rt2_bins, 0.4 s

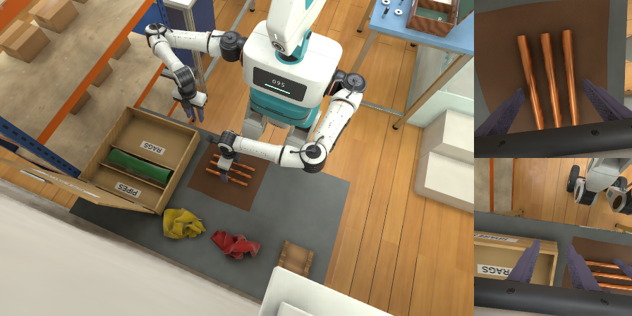R 297 -300 948, 0 0 -100, -6 100 0, 49. L 405 -80 831, 0 0 -100, -100 -7 0, 112. Base. Camera 798 172 1983, -36 -20 -91, -44 90 -2

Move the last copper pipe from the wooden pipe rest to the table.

0 128 128 128 128 128 128 157 128 128 118 128 128 128 33 128 128 128
